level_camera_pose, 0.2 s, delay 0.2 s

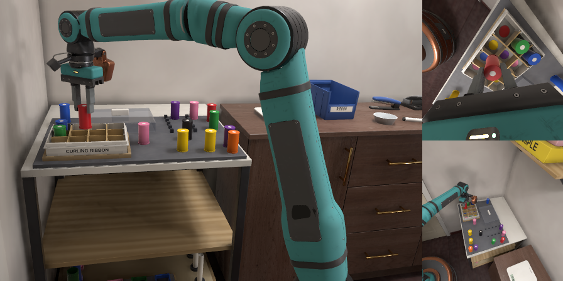R -345 330 1080, 1 100 0, -92 0 40, 34. Camera 481, 2 35 93, 100 -6 0
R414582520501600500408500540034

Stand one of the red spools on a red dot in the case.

R397587512500600500408500540028
